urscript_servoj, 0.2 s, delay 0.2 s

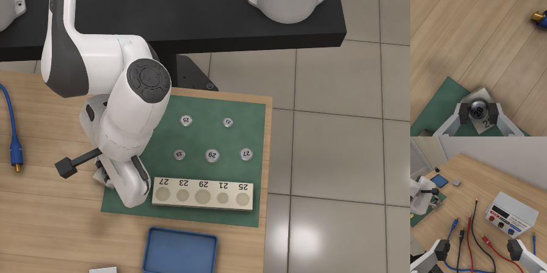R joints -39 -51 21 162 72 54 92, 447 -400 307, 66 36 -66, 47 -89 -1, 80. L joints -67 -76 100 120 107 67 103, 517 -57 39, 18 -36 -91, -90 -45 0, 27. Camera 846 90 999, -37 4 -93, 6 100 2
servoj([-0.6849, -0.8824, 0.3713, 2.8213, 1.2569, 0.9380, 1.6073]) # right
rq_move(0) # right
servoj([-1.1761, -1.3262, 1.7530, 2.1001, 1.8718, 1.1669, 1.7926]) # left
rq_move(170) # left

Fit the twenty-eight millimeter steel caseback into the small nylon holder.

servoj([-0.6851, -0.8813, 0.3709, 2.8209, 1.2567, 0.9382, 1.6068]) # right
servoj([-1.1957, -1.3431, 1.7503, 2.0524, 1.7765, 1.1948, 1.8493]) # left
rq_move(195) # left
